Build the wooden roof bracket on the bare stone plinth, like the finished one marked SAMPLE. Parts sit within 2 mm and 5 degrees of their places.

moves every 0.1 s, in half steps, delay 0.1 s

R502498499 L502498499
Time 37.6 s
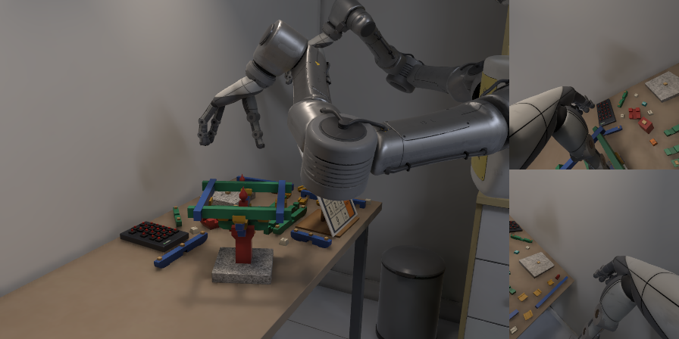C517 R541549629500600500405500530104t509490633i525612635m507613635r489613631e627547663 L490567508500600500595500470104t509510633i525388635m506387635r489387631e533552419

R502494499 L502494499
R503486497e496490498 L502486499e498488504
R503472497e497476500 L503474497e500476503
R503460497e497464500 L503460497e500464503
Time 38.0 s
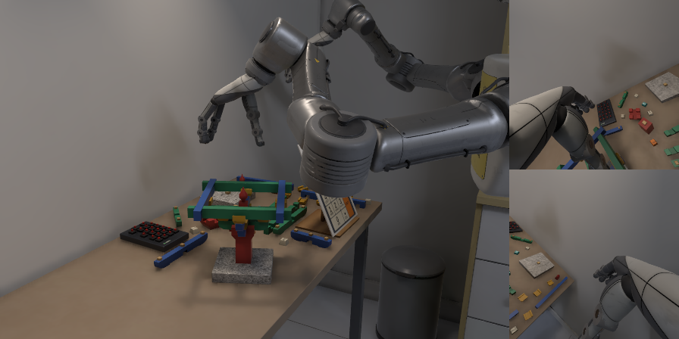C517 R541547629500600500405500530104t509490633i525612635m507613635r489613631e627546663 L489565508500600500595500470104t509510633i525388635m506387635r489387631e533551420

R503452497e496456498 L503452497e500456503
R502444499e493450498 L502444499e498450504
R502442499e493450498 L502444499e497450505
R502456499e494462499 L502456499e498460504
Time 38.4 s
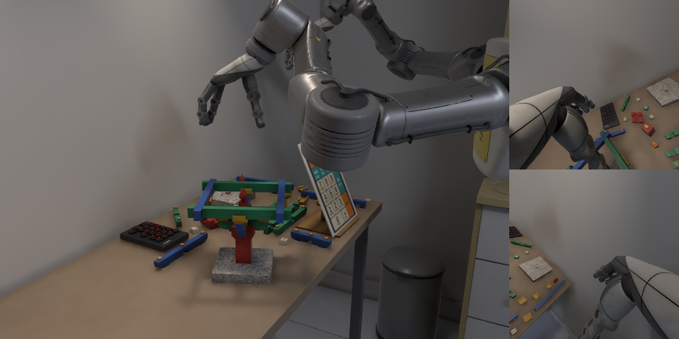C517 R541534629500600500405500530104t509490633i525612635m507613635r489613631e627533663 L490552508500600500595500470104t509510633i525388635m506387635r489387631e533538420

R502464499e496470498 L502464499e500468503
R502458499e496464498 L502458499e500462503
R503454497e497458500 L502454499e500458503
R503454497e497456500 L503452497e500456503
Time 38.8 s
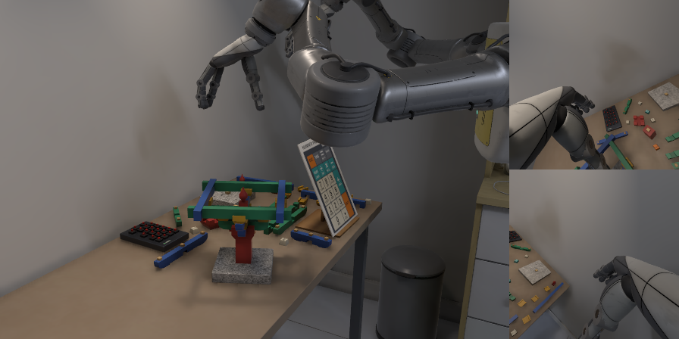C517 R541527630500600500405500530104t509490633i525612635m507613635r489613631e627527663 L489545508500600500595500470104t509510633i525388635m506387635r489387631e533532420

R503452497e496456498 L503452497e500456503
R502452499e496458498 L502454499e500458503
R502454499e496458498 L502456499e498458504
R502456499e496458498 L502456499e498458504
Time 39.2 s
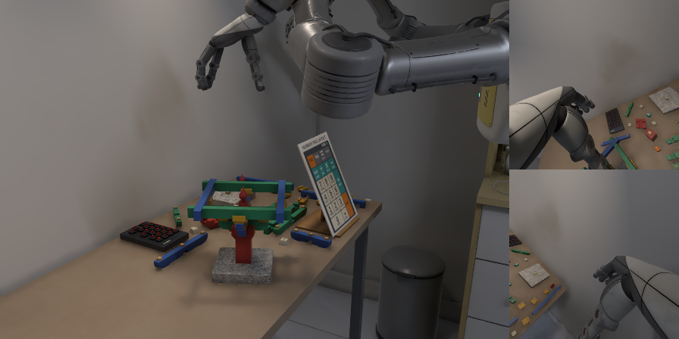C517 R541517629500600500405500530104t509490633i525612635m507613635r489613631e627517663 L490535508500600500595500470104t509510633i525388635m506387635r489387631e533522420

R503456497e497460500 L503456497e500458503
R504462499e500464500 L504462499e500462500
R503474497e500474500 L502474499e500474500
Re497490500 L502488499e500490503
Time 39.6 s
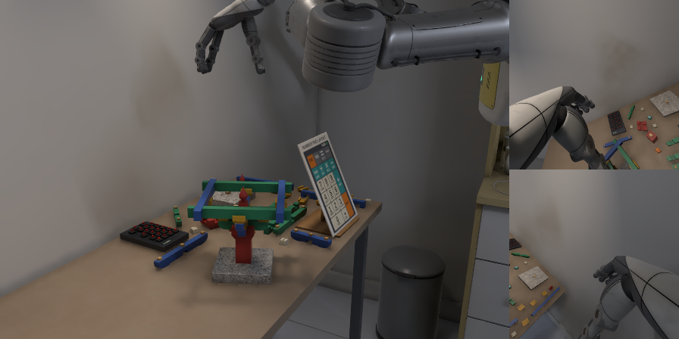C517 R541508629500600500405500530104t509490633i525612635m507613635r489613631e627507664 L490526508500600500595500470104t509510633i525388635m506387635r489387631e533511419

hold
hold
hold
hold
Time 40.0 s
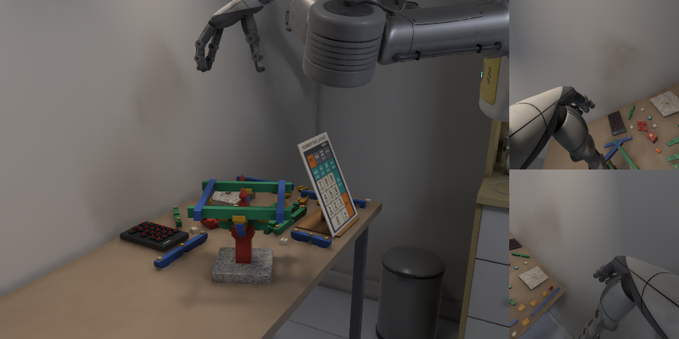C517 R541508629500600500405500530104t509490633i525612635m507613635r489613631e627507664 L490526508500600500595500470104t509510633i525388635m506387635r489387631e533511419

hold
B506500502
B518500507
B529501511
R488504502 B535502514
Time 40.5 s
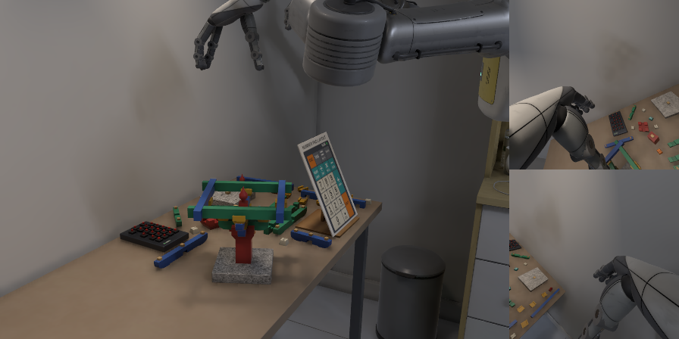C517 R539507629500600500404500529104t509490633i525612635m507613635r489613631e623507664 L488525507499600500596501471104t509510633i525388635m506387635r489387631e531511419

B535501513
B528501511
B515500506
hold
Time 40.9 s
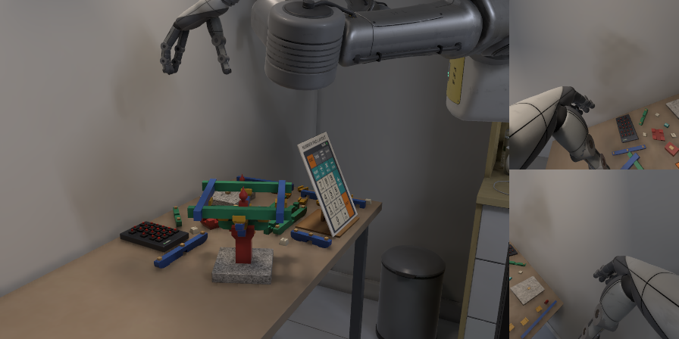C517 R516509629501600500403501525104t509490633i525612635m507613635r489613631e602506667 L470527504501600500597499475104t509510633i525388635m506387635r489387631e520511418

L517490496
hold
hold
hold
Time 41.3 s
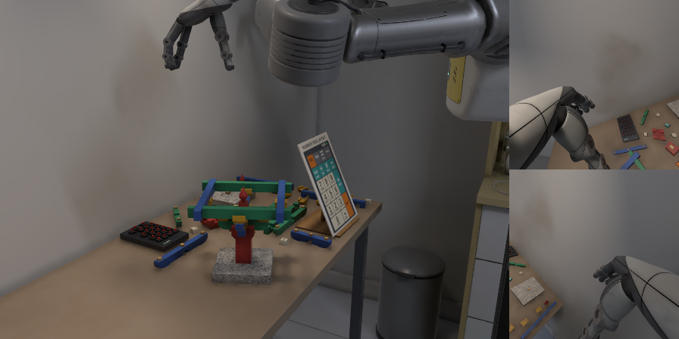C517 R520507628500600500403500525104t509490633i525612635m507613635r489613631e603506667 L474525504499600500597501475104t509510633i525388635m506387635r489387631e520511418

hold
hold
hold
hold
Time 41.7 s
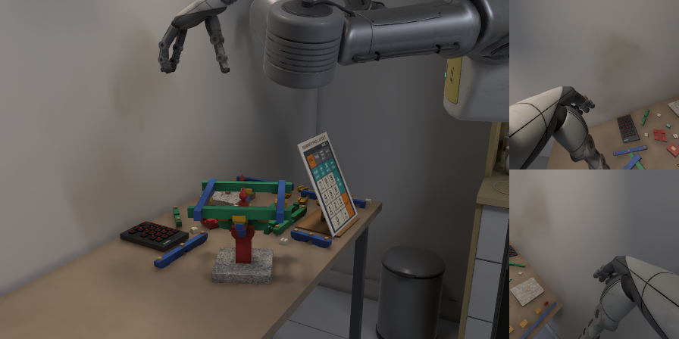C517 R517508628500600500403500525104t509490633i525612635m507613635r489613631e602507667 L472527504500600500597500475104t509510633i525388635m506387635r489387631e520511418

hold
hold
Rr500489501
Rr499455493
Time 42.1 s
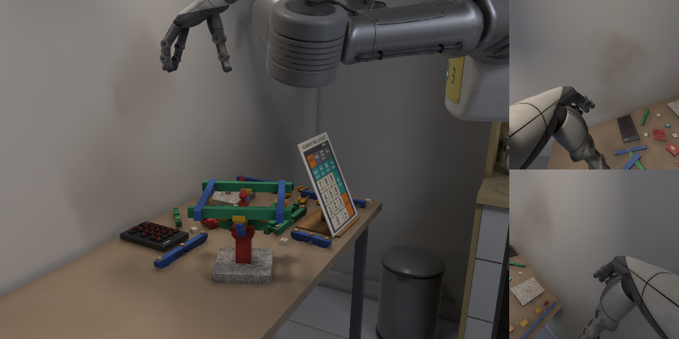C517 R518508628500600500403500525104t509490633i525612635m507613635r489613631e602507667 L472526504500600500597500475104t509510633i525388635m506387635r489387631e520511418

Ri501500500r499437468
Rr500446443
Rr501475449
Rr501495472
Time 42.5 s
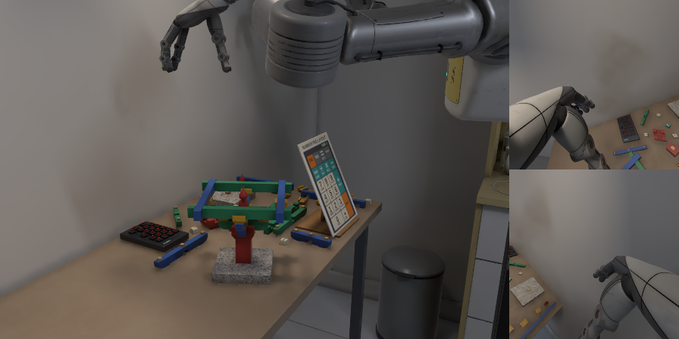C517 R518508628500600500403500525104t509490633i526612635m507613635r488548600e602507667 L472526504500600500597500475104t509510633i525388635m506387635r489387631e520511418

hold
hold
R494502489e489496496
R484510477499502498500e478486492
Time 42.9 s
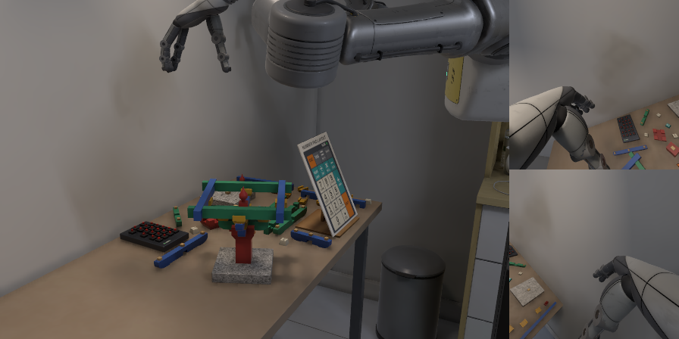C517 R518508628500600500403500525104t509490633i526612635m507613635r489543572e602507667 L472526504500600500597500475104t509510633i525388635m506387635r489387631e520511418

R470534467499504496500e470498489
R464568462499506496500
R462590461499506496500
R464598460499506496500
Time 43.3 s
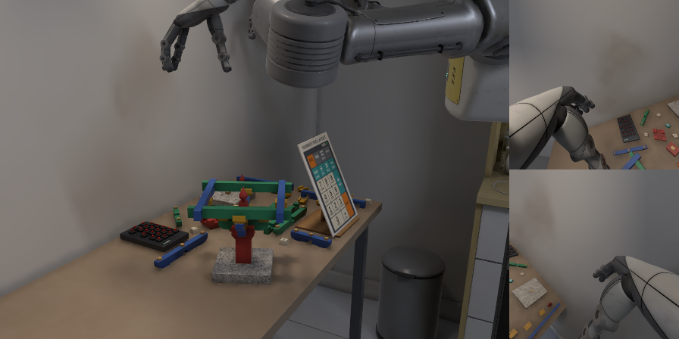C517 R511519621504600499404504528104t509490633i526612635m507613635r489543572e595510663 L472526504500600500597500475104t509510633i525388635m506387635r489387631e520511418

R465596461499506496500
R467596463498506494500
R467596463498506494500
R465596461499508496500
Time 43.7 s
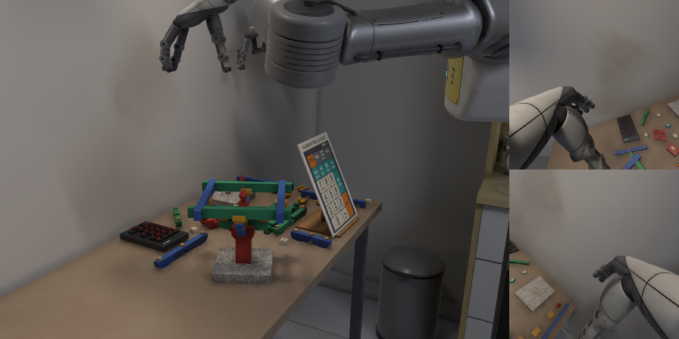C517 R504538614508600498406508532104t509490633i526612635m507613635r489543572e589519659 L472526504500600500597500475104t509510633i525388635m506387635r489387631e520511418

R465596461497508497500
R465596461496506495500
R465594464498506494500
R464596462498508494500
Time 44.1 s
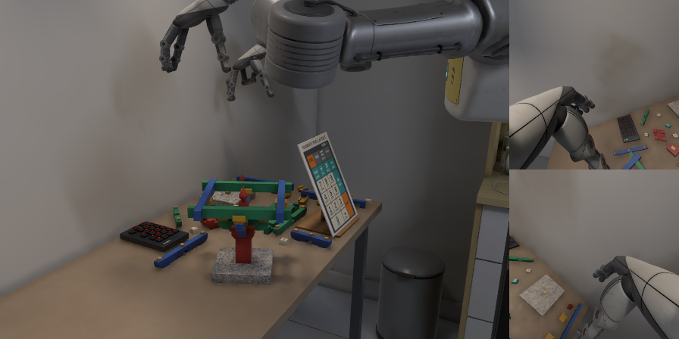C517 R496559606512599495408513537104t509490633i526612635m507613635r489543572e582531651 L472526504500600500597500475104t509510633i525388635m506387635r489387631e520511418

R465596464496508495500e470544455
R465596464497508497500
R465594464497506497500e473554442
R465596464497506497500
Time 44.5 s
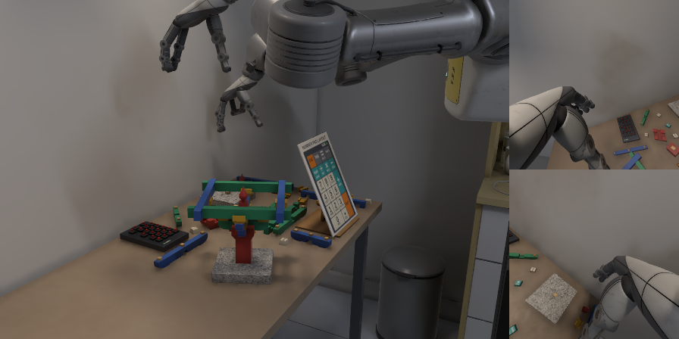C517 R488580598517598492411518542104t509490633i526612635m507613635r489543572e575541642 L472526504500600500597500475104t509510633i525388635m506387635r489387631e520511418

R466598466497506497500
R468598467497506497500
R474598475497506497500
R483598483499504498500
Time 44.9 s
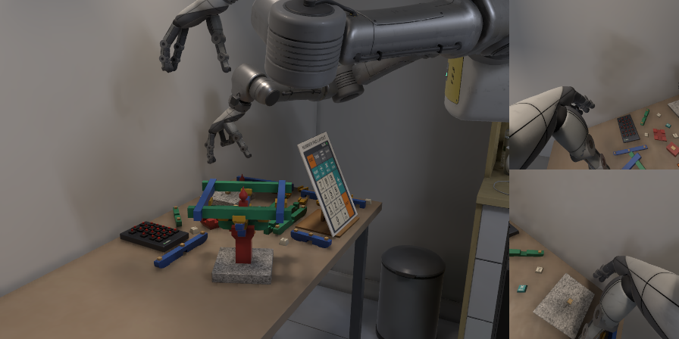C517 R480602590520597489414523545104t509490633i526612635m507613635r489543572e570552628 L472526504500600500597500475104t509510633i525388635m506387635r489387631e520511418

R491588489
R497568497500502503500e500520474
R501540502
hold
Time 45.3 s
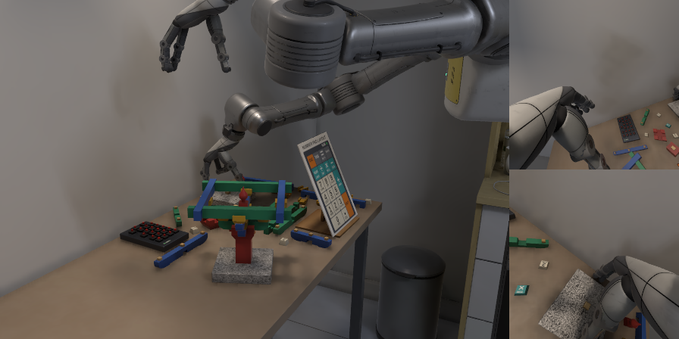C517 R477621587522597489415525547104t509490633i526612635m507613635r489543572e569558620 L472526504500600500597500475104t509510633i525388635m506387635r489387631e520511418

R503500503
R503498503500500500500
hold
hold
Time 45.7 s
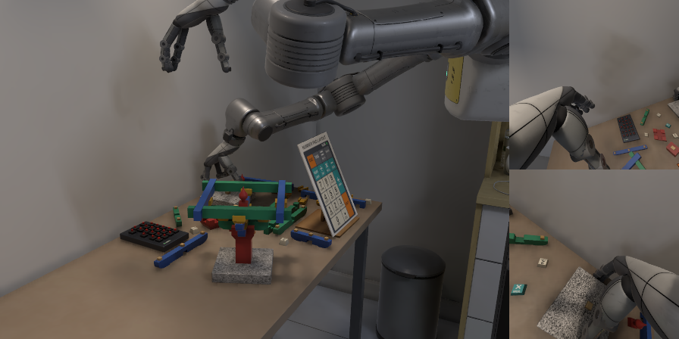C517 R477623587521597488415524547104t509490633i526612635m507613635r489543572e569559620 L472526504500600500597500475104t509510633i525388635m506387635r489387631e520511418

hold
R501496502
R501494502
hold
hold
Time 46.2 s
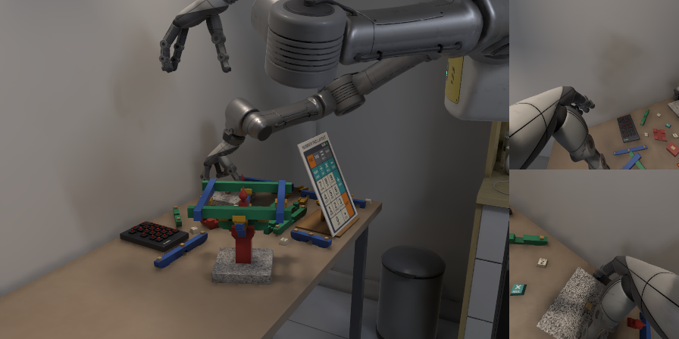C517 R477623587521597488415524547104t509490633i526612635m507613635r489543572e569559620 L472526504500600500597500475104t509510633i525388635m506387635r489387631e520511418

R504498502
R507498499
R509500498
R510500497
R512500495
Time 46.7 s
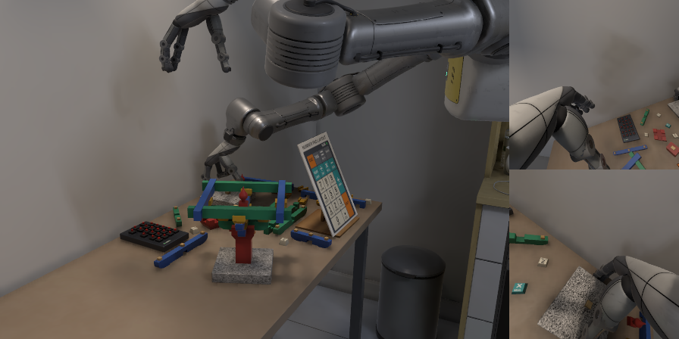C517 R478623587521597488415524547104t509490633i526612635m507613635r489543572e570559620 L472526504500600500597500475104t509510633i525388635m506387635r489387631e520511418

R512498495
R512498493
R512498493i499497501
R515498493i499495502m500496501
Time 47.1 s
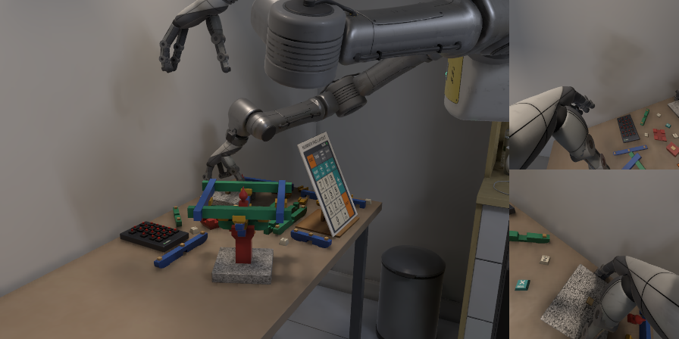C517 R479623586521597489415524547104t509490633i526616634m507616635r489543572e571560621 L472526504500600500597500475104t509510633i525388635m506387635r489387631e520511418

R515498493i499494502
R515498493i499493503m500494501
R515500493i499492503m500493501
R515500493i500492503
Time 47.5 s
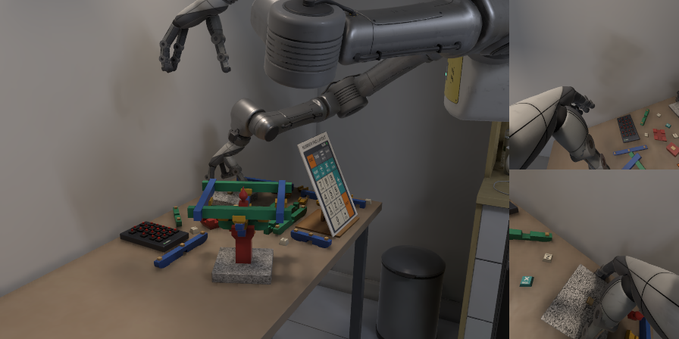C517 R481623585521597489415524547104t509490633i526616634m507616635r489543572e572560622 L472526504500600500597500475104t509510633i525388635m506387635r489387631e520511418

R515498493m501493501
R515500490i500492503
R515500490i499493502
R515498493i499493502
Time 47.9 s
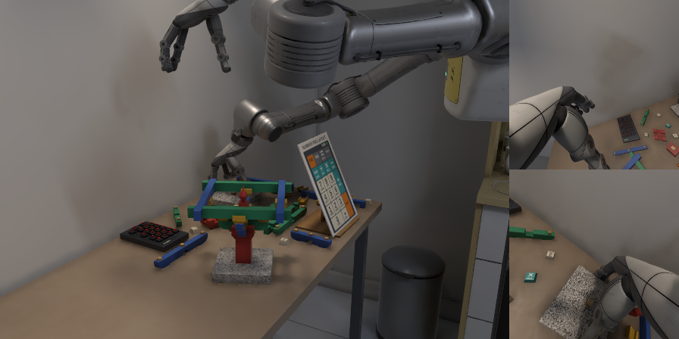C517 R483623584521597489415524547104t509490633i526613635m507613635r489543572e573561622 L472526504500600500597500475104t509510633i525388635m506387635r489387631e520511418

R515498493
R514498491
R509498495m500495500
R503498500
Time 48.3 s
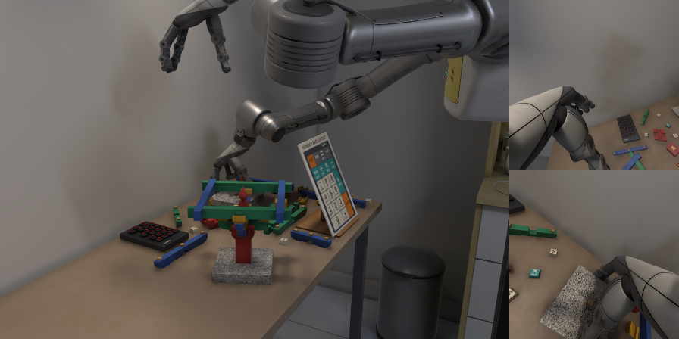C517 R485623583521597489415524547104t509490633i526612635m507613635r489543572e574562622 L472526504500600500597500475104t509510633i525388635m506387635r489387631e520511418

R498498501
hold
Ri500498501
Ri500499500m499500500
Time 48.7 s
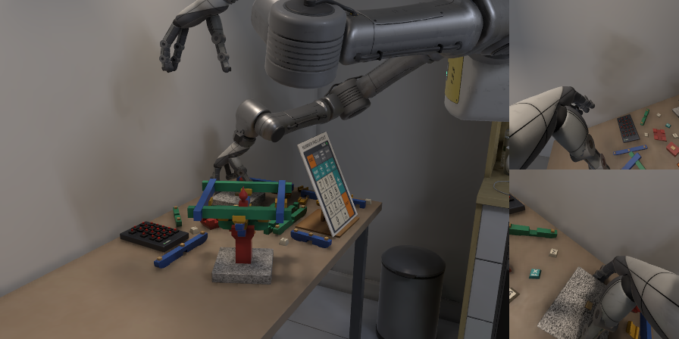C517 R485623583521597489415524547103t509490633i525608636m507609635r489543572e574562622 L472526504500600500597500475104t509510633i525388635m506387635r489387631e520511418

Rt500501500i500499500m500498500
R500494503t501505501i500503499m500496500
R492486506t501508501i500505499m500493500
R491470505500498500500t502510500m500491500
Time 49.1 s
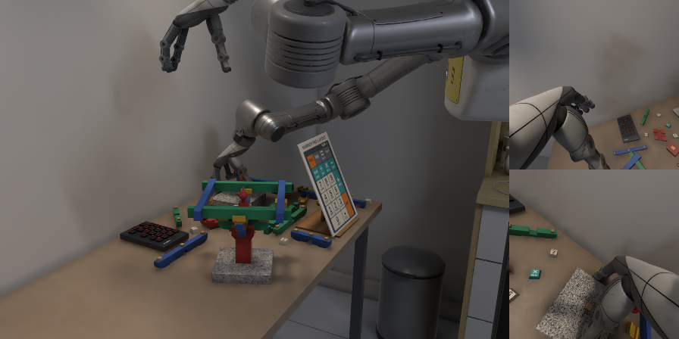C517 R484622583521597488415524547097t509493634i525607637m507606635r489543572e573561622 L472526504500600500597500475104t509510633i525388635m506387635r489387631e520511418

R497452500501494502500t502510500m500490500
R504448492501486502500t502510500m500489500
R505458481500474503500t502510500m500489500e490476516
R505470472501466504500t502511500m500489500
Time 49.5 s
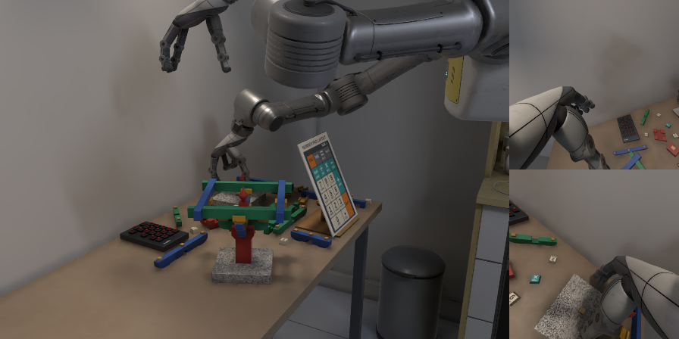C517 R483613582521597491411523540081t511506634i525612635m507593635r489543572e572557625 L472526504500600500597500475104t509510633i525388635m506387635r489387631e520511418

R506476469501464504500t502511500m500495500
R507482468500464503500t501508500m500495500
R506484466501464504500t500502500m500497500
R506488469501464504500t500501500
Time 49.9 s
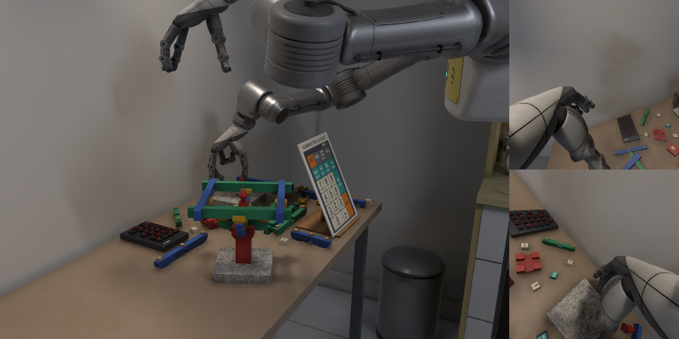C517 R484609577520598496404520518066t513517634i525612635m507585635r489543572e571555627 L472526504500600500597500475104t509510633i525388635m506387635r489387631e520511418

R506490469498464504500t500501500i500497501r500500499
R506490469498464504500t501513498i500491502m500494498r500500497
R507492468498464504500t500501500i500496500m500499500r501500500
R507492468498464504500t500499500i500496499m500501500
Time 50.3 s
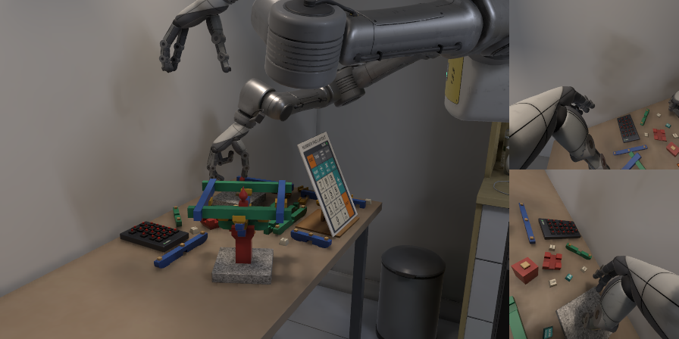C517 R484607570517599502402517491059t514520634i525608636m507582635r489543571e570553628 L472526504500600500597500475104t509510633i525388635m506387635r489387631e520511418

R506492469498464504500i501496499m500503501r500500501
R507494471498464504500i500492499
R507494471497464505500i500490500e491484502
R507494471497464505500i500489500
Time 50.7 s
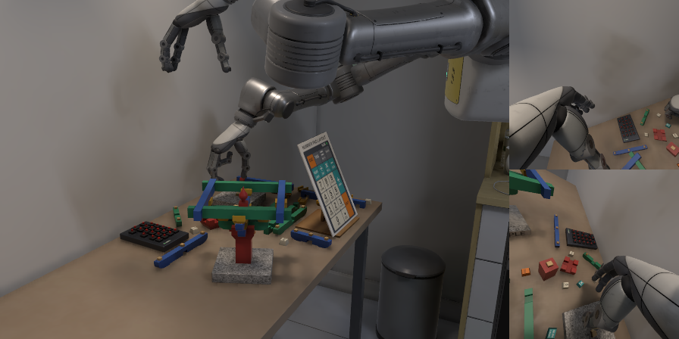C517 R485606562512599506409514462055t514520634i525599635m507582635r489543571e569550629 L472526504500600500597500475104t509510633i525388635m506387635r489387631e520511418

R507494471497466503500i500489500
R507494471497466503500i500489500
R507494471495464504500t500509499i500497500m500495499r500500499
R507494471495464504500t502521496i499494499m500490497r500500497
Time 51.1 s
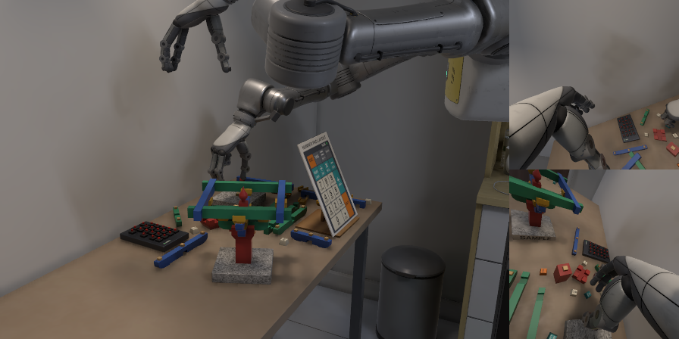C517 R486605557509599507420511441049t513519634i525586635m507582635r489543571e567547628 L472526504500600500597500475104t509510633i525388635m506387635r489387631e520511418

R505492472497464503500t500498500i500498500m500501500r500500501
R505494472497464503500r500500501
R506494469495464504500
R507496468494464502500t499495501
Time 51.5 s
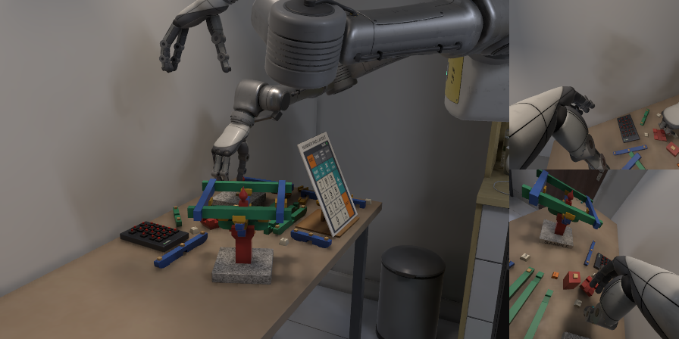C517 R487604550504600506441507419044t514522633i525583635m507581635r489543571e563543626 L472526504500600500597500475104t509510633i525388635m506387635r489387631e520511418

R507496468496464501500
R507498468496466501500
R509500467496466501500
R508502465496464501500
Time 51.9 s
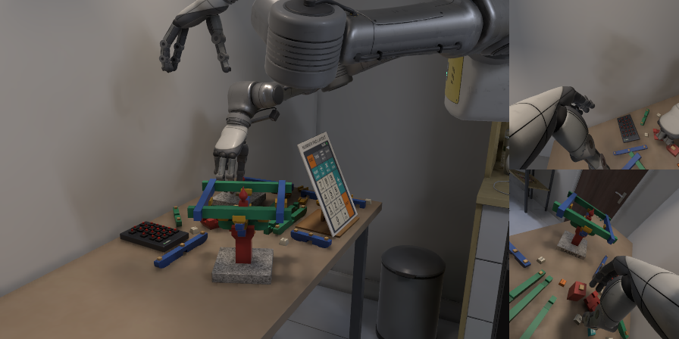C517 R488604543502600504462504408047t513519634i525583635m507582635r489543571e560541623 L472526504500600500597500475104t509510633i525388635m506387635r489387631e520511418

R506508466496464501500
R505516472496470501500
R505524478497476500500
R505520488498486501500
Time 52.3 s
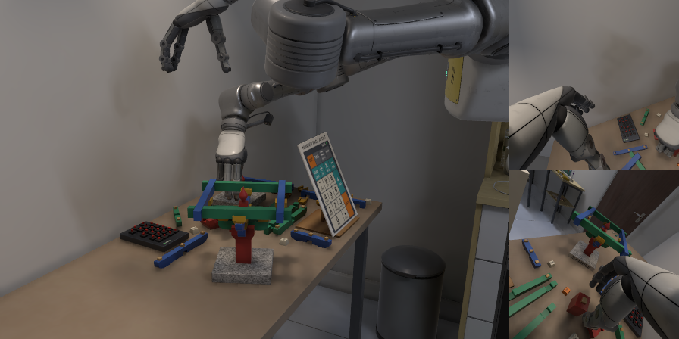C517 R489606536500600501487501401047t513519634i525583635m507582635r489543571e556541616 L472526504500600500597500475104t509510633i525388635m506387635r489387631e520511418

R505508496498494501500
hold
hold
R501502502t500501500
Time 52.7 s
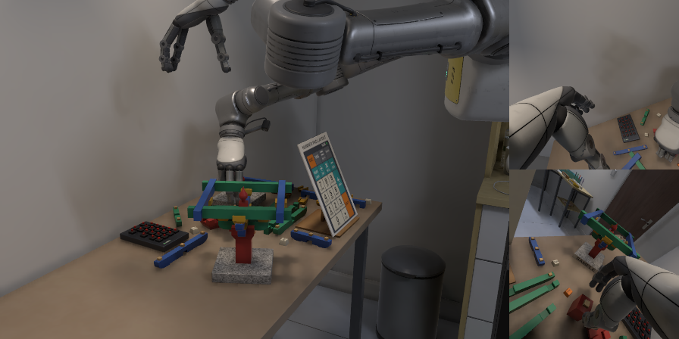C517 R489609534500600500494500400047t513519634i525583635m507582635r489543571e555543613 L472526504500600500597500475104t509510633i525388635m506387635r489387631e520511418

R501520502t501505500i500496500m500497500
R501538502t501506500i500495500m500495500
R503542503i500495500e499514483
R503534503t501504500i500495500m500495500e497510484
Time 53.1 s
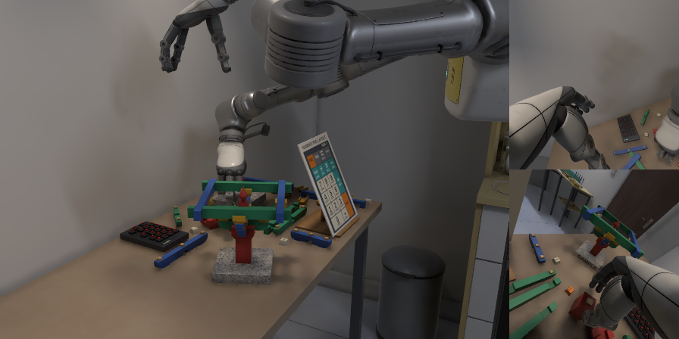C517 R489615534500600500494500400039t514524634i525579635m507579635r489543571e556546611 L472526504500600500597500475104t509510633i525388635m506387635r489387631e520511418

R503518503t501504500i500495500m500496500e497508487
Ri500495500m500496500e501508492
Rt501504500i500495500m500496500
Rt500499500i501500500m500495500
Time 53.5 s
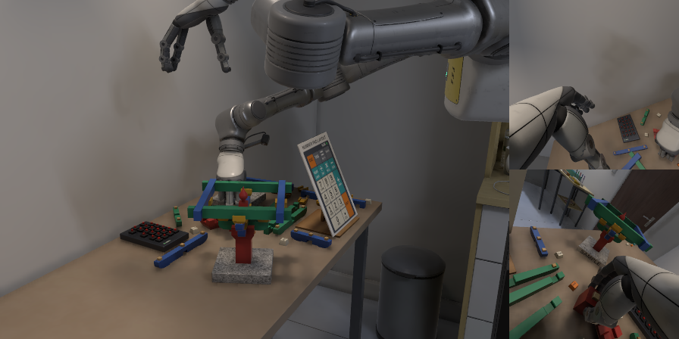C517 R489619534500600500494500400031t515527634i525574635m507574635r489543571e556547610 L472526504500600500597500475104t509510633i525388635m506387635r489387631e520511418

Rt500501500i500499500m500499500
Rt501507498i500497499m500499499r500500499
Rt501514497i499494499m500497499r500500497
Rt501516496i499493498m500494498
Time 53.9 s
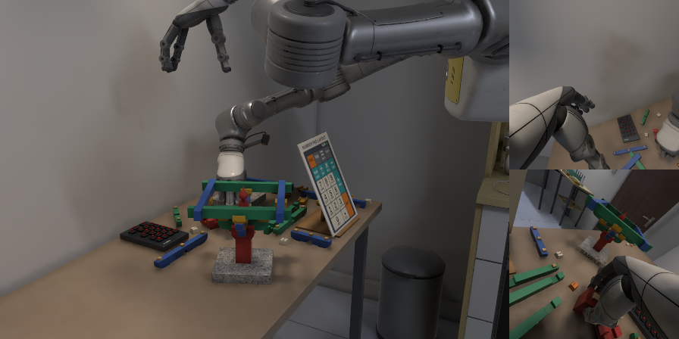C517 R489619534500600500494500400030t515527634i526573635m507573635r489543571e556547610 L472526504500600500597500475104t509510633i525388635m506387635r489387631e520511418

Rt501514497r500500497
Rt501514497i499492498m499493498r500500497 Lr500502500
Rt501514496r500500497 Lr499521500
Rt501514496r500501497 Li501500500r499555485
